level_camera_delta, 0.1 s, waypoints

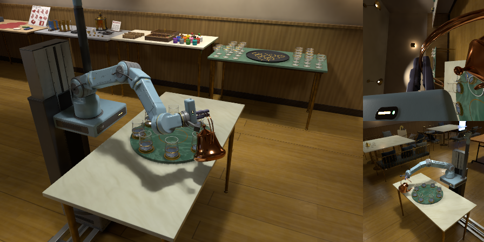R 108 550 1098, 93 -6 37, 14 97 -19, 5. Base. Camera 827, 0 47 88, 100 0 0

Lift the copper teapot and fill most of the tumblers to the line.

R513493521488504496495 B500500500
